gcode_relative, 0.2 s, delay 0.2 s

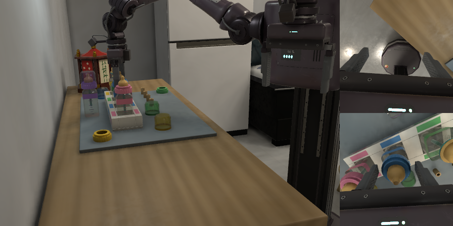R 403 -548 144, 0 1 -100, -82 -58 0, 73. L 501 103 230, 0 0 -100, 0 -100 0, 110. Base. Camera 1180 332 384, -73 -61 -30, -63 77 -3

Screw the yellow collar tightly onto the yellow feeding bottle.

T1 G91 G1 X1.9 Y0.7 Z27.6 A-0.6 B-0.3 C1.0 S73.4
